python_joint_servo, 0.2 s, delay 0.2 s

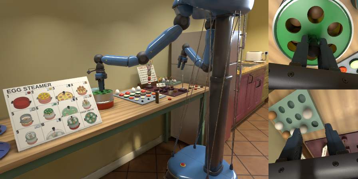R joints 8 -4 135 0 -115 -83, 418 -263 198, 29 -4 -96, -92 25 -29, 47. L joints 50 44 54 0 -98 169, 468 674 143, 0 0 -100, 63 -78 0, 23. Torso joints 809. Base. Camera -654 1272 446, 75 -61 -25, -64 -77 -5
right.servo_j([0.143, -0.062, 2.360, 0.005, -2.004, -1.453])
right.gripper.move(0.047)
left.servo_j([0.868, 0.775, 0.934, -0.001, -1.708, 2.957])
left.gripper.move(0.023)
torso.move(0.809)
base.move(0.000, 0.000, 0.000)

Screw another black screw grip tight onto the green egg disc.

right.servo_j([0.142, -0.061, 2.359, 0.004, -2.004, -1.452])
left.servo_j([0.867, 0.770, 0.931, -0.001, -1.700, 2.955])
left.gripper.move(0.000)
